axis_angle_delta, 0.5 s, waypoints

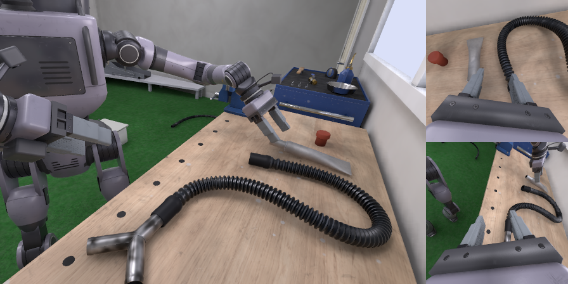R 476 106 178, -36 72 -59, 54 68 50, 56. L 458 594 106, 61 42 -67, 36 -90 -23, 56. Camera 872 119 389, -75 45 -49, 47 88 8

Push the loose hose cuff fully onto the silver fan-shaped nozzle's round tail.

right position: -0.1 0.5 -0.6; rotation: 0.58 -0.59 0.55 5.6
left position: -1.5 6.6 -2.1; rotation: 0.06 0.00 1.00 15.2
